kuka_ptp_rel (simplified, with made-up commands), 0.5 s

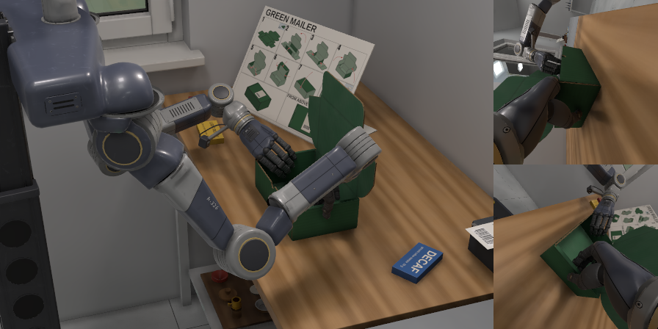R joints 26 43 -38 75 63 -96 -80, 517 -126 863, 14 2 -99, -14 99 0, 3, tips 17 36 125, 22 56 125, 4 53 123, -12 49 120, -28 53 110. L joints 29 20 -24 81 69 -78 -120, 532 108 832, 61 -32 -72, 22 95 -24, 9, tips 12 -35 123, 20 -59 125, 4 -60 125, -12 -62 121, -29 -65 110. Torso joints 565. Base. Camera -191 -1319 1769, 35 79 -50, 91 -41 0

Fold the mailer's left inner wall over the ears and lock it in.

R: PTP_REL {A1 0.17, A2 -0.21, A3 -0.03, A4 0.42, A5 -0.06, A6 -0.09, A7 0.07}
R: GRIP(0.0)
L: PTP_REL {A1 -0.38, A2 6.24, A3 -4.32, A4 5.82, A5 -7.07, A6 -4.33, A7 21.40}
L: GRIP(28.3)
L: SET_thumb({thumb_x 1.5, thumb_y 11.5, thumb_z 1.2})
L: SET_index({index_x 0.4, index_y -10.3, index_z 1.2})
L: SET_middle({middle_x 0.0, middle_y -8.5, middle_z 1.1})
L: SET_ring({ring_x 0.0, ring_y -7.5, ring_z 0.0})
L: SET_little({little_x 0.9, little_y -8.1, little_z -1.0})
